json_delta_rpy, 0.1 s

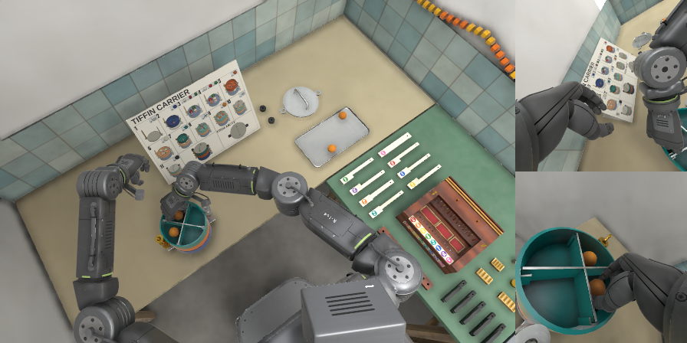R 573 126 926, 0 0 -100, -2 100 0, 17, tips 13 19 104, 13 59 105, 6 38 53, -9 35 47, -18 35 43. L 653 141 1132, 0 0 -100, -70 71 0, 24, tips 13 -21 104, 17 -57 105, 4 -58 105, -10 -58 102, -23 -60 92. Base. Camera 185 76 2026, 31 -21 -93, -57 -82 0

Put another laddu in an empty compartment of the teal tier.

{"right": {"grip": 0.23, "index": {"index_x": 0.1, "index_y": 1.4, "index_z": 0.1}}}
